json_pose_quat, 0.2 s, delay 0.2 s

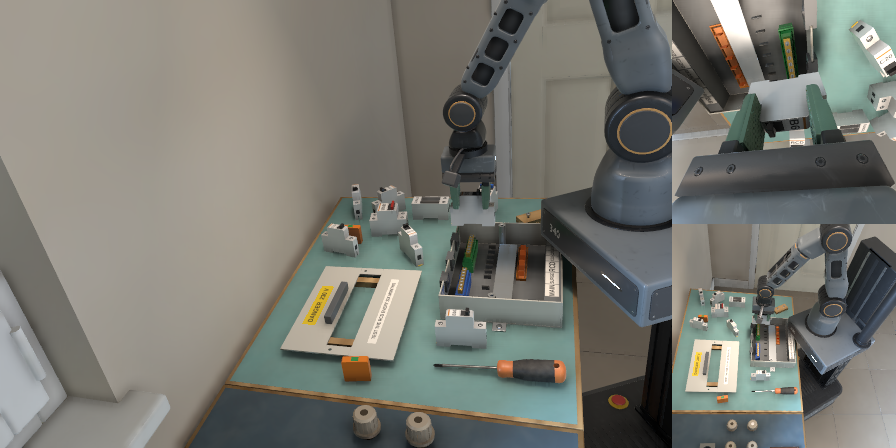R 297 -157 151, -1 0 -100, 87 -49 -1, 44. Base. Camera 675 799 703, -10 -87 -49, -97 20 -16
{"arm": {"position": [0.297, -0.157, 0.151], "rotation": [0.001, -0.864, -0.504, 0.005], "gripper": 0.044}, "base": [0.000, 0.000, 0.000]}

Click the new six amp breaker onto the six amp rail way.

{"arm": {"position": [0.295, -0.157, 0.152], "rotation": [0.001, -0.863, -0.504, 0.004], "gripper": 0.034}, "base": [-0.064, 0.000, 0.001]}
